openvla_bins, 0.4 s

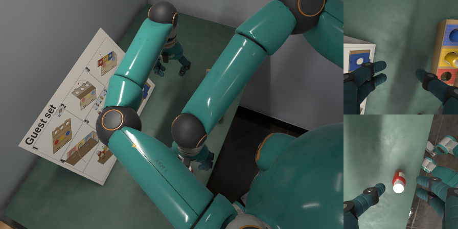R 54 132 701, 8 42 90, 97 18 -17, 49, tips 0 -34 145, 12 33 146, -12 32 146. L -1 -144 818, 9 42 90, 98 14 -16, 47, tips 0 33 145, 12 -31 146, -12 -31 146. Base. Camera 828, -8 -42 -90

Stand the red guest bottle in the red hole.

128 128 128 128 128 128 101 128 128 128 128 128 128 128 128 128 90 176 107 127 124 118 95 128 128 128 128 128 128 128 128 128 128 128 128
